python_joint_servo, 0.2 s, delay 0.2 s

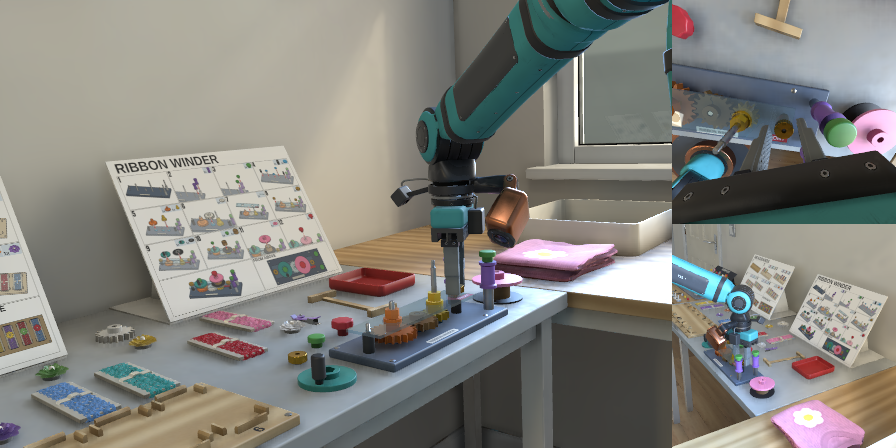R joints 30 2 111 0 67 122, 571 -295 58, 0 0 -100, 46 -89 0, 35. Camera -60 538 311, 72 -68 -15, -69 -72 -6
arm.servo_j([0.524, 0.030, 1.935, 0.000, 1.175, 2.135])
arm.gripper.move(0.035)

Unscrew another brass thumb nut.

arm.servo_j([0.525, 0.032, 1.935, 0.001, 1.175, 2.134])
arm.gripper.move(0.000)
